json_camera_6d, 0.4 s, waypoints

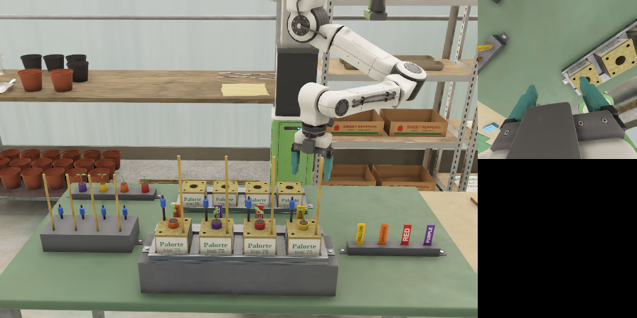R 208 40 1327, 1 91 41, -88 -19 43, 86. Base. Camera 738, 0 -91 -41
{"arm": {"position": [0.208, 0.040, 1.327], "rotation": [-0.466, 0.367, -0.805, -0.885, -0.188, 0.427], "gripper": 0.086}, "base": [0.000, 0.000, 0.000]}

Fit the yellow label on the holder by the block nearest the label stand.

{"arm": {"position": [0.255, 0.065, 1.263], "rotation": [-0.803, 0.245, -0.543, -0.595, -0.326, 0.734], "gripper": 0.086}, "base": [0.000, 0.000, 0.000]}
